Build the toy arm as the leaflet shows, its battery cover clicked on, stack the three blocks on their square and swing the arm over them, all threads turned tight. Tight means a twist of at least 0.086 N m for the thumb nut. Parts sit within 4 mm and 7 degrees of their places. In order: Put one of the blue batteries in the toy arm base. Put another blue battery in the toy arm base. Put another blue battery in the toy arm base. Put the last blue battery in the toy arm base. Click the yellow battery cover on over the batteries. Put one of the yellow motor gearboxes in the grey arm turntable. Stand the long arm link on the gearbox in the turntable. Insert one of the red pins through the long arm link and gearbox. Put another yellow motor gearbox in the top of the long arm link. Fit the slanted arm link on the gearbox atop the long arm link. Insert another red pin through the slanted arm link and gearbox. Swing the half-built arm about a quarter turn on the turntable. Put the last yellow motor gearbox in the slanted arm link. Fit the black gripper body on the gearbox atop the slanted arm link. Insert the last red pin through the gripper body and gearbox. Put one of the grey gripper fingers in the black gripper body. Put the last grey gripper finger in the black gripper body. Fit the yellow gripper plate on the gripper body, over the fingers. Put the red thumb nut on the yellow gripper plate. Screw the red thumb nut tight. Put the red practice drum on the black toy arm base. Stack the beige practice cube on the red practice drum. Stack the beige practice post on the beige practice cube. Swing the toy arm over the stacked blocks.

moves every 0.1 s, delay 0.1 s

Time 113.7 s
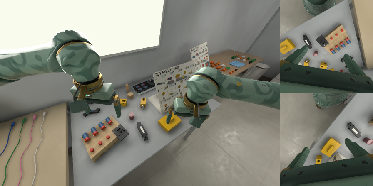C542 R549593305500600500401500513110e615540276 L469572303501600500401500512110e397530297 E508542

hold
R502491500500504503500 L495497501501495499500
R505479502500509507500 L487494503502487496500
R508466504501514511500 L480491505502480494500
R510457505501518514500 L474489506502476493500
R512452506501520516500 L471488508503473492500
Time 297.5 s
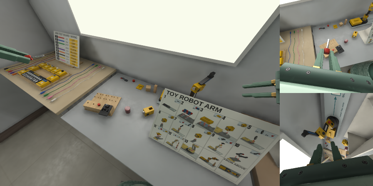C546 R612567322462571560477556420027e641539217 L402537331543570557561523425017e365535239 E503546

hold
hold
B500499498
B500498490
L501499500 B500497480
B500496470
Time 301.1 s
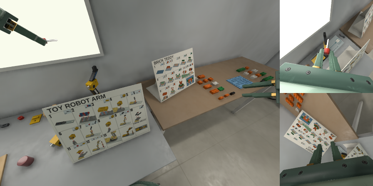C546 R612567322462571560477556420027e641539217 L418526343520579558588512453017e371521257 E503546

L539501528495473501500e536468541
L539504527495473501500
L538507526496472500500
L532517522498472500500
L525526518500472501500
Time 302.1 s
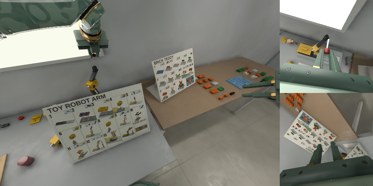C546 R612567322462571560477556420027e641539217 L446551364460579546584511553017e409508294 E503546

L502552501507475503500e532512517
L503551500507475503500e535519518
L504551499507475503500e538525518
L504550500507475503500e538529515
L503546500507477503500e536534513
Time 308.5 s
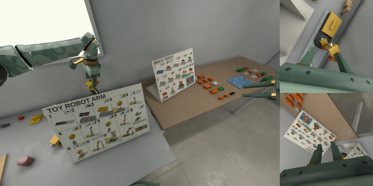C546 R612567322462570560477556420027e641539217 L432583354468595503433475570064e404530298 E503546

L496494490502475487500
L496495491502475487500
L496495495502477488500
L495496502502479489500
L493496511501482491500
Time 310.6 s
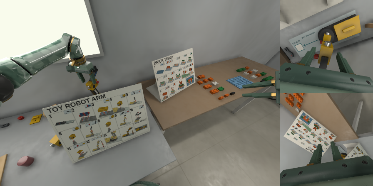C546 R612567322462571560477556420027e641539217 L424592362500600499402501520064e399541295 E503546

L500515498
L500513499
L500507500
hold
hold
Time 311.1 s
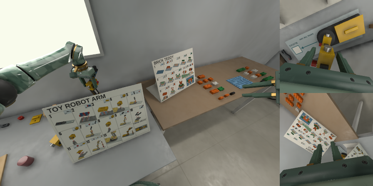C546 R612567322462571560477556420027e641539217 L424598362500600499402501520064e399546295 E503546

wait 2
L500499499500500500495
hold
L499500499500500500495
L499500500
L500499500500500500495
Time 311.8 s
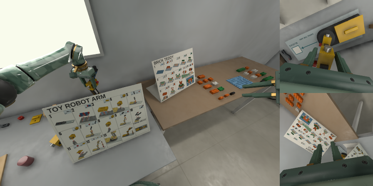C546 R612567322462571560477556420027e641539217 L424598362500600499402501520054e398545294 E503546

hold
L500500499500500500495
L500500499
L500499500500500500495
L500499500
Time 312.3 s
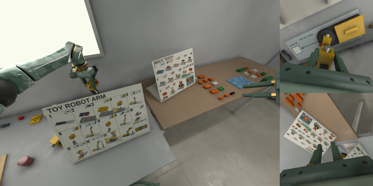C546 R612567322462571560477556420027e641539217 L424598362500600498402501520039e399546295 E503546

L500500499500500500495
hold
hold
hold
L500500500500502500495
L500500500500507500500
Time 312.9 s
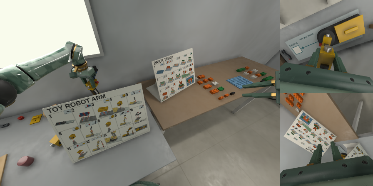C546 R612567322462571560477556420027e641539217 L424598362500600499402501520038e399545295 E503546

L501500499500511500500
L502500499500513500500
L502500499500515500500
L502500499500515499500
L502500498499515499500
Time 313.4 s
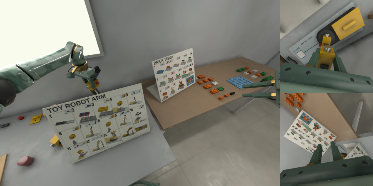C546 R612567322462571560477556420027e641539217 L424598362500600499409500541038e399545295 E503546

L502500498499515500500
L502500498499515500500
L501500498499515500500
L501500498499515500500
L501500498499515499500
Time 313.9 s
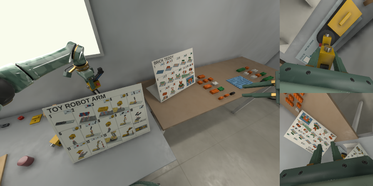C546 R612567322462571560477556420027e641539217 L425598361499600499423500564038e398544295 E503546

L501500498500515499500
L501500498500515500500
L501500498499515500500
L501500498499515500500
L501500497499515500500
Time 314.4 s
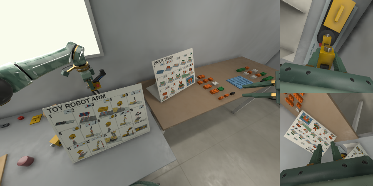C546 R612567322462571560477556420027e641539217 L426598361500600499444500583038e398543294 E503546

L501500497499514500500
L500500497499515500500
L500500497499515500500
L500500497499515500500
L500500497499515500500
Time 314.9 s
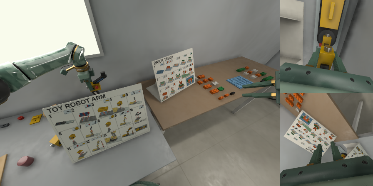C546 R612567322462571560477556420027e641539217 L426598360499600500465500594038e397542294 E503546

L500500498499513500500
L500500498499510501500
L500500498500507501500
hold
L499500499499501500500
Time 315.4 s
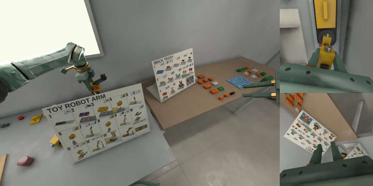C546 R612567322462571560477556420027e641539217 L426598359499600500486500599038e397541293 E503546

hold
hold
L500500498499506501500
L500500498499511501500
L500500497499513500500
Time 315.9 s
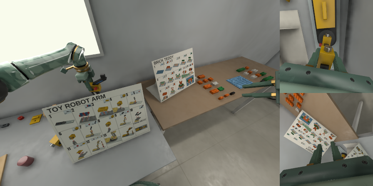C546 R612567322462571560477556420027e641539217 L426598359499600500491500600038e397541294 E503546

L499500497500514500500
L499500497500514500500
L499500498499512500500
L499500499499505501500
L499500499499499501500
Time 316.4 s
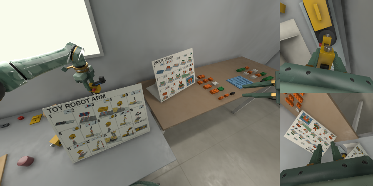C546 R612567322462571560477556420027e641539217 L426598359499600500513500599038e396541293 E503546

L499500499500497501500
L499500499500496500500
hold
L500500500
hold
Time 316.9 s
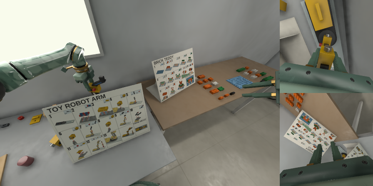C546 R612567322462571560477556420027e641539217 L426598358499600500508500600038e396541293 E503546

hold
L499500499500500501520
hold
L500499500
hold
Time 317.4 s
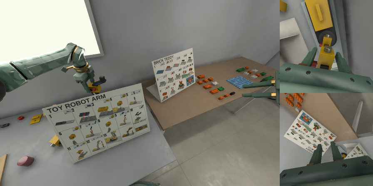C546 R612567322462571560477556420027e641539217 L426598358498600500508501600058e396541293 E503546

hold
hold
L501486500500500500506
L501473499
L499468497501500499500
L494469493503499496500
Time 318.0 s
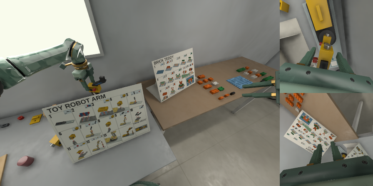C546 R612567322462571560477556420027e641539217 L426593358498600500508500600064e396538293 E503546

L485475484510499491500
L477479475517499486500
L473480469520499483500
L472480467520499482500
L471481466520498481500
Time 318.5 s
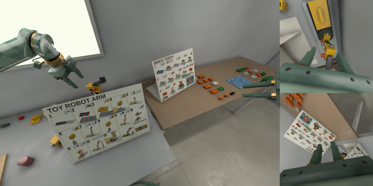C546 R612567322462570560477556420027e641539217 L418579349517596523504476597064e377538272 E503546

L472483467520499482500
L473489467519502485500
L475497468516506491500
L479506472509513502500
L481513474503519512500
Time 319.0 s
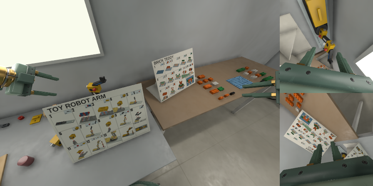C546 R612567322462570560477556420027e641539217 L403572331542574552496444583064e364535232 E503546

L483518476500521516500e500501489
L483521476500522518500
L483524476500522518500
L483526476500522518500
L483526476500522518500
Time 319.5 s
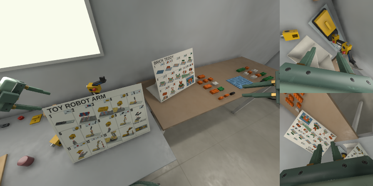C546 R612567322462571560477556420027e641539217 L393583317537584539543447573064e364534224 E503546

L484525476500522517500
L484525476499523515500
L483525476497524514500
L484525476495525512500
L484525475494526511500
